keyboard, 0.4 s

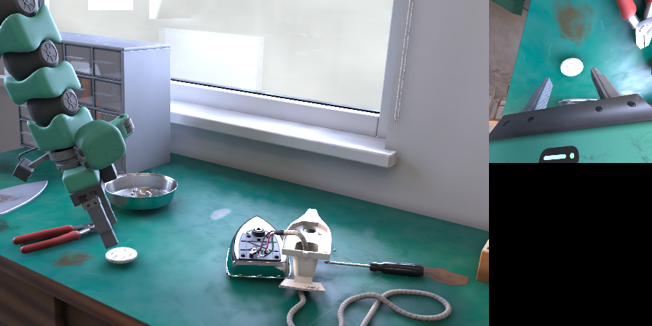R -199 371 819, 34 94 9, -24 -1 97, 72. Camera 434, 1 29 96, 100 -5 0

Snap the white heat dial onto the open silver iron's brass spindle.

> d9 f20 w4 e1 x3
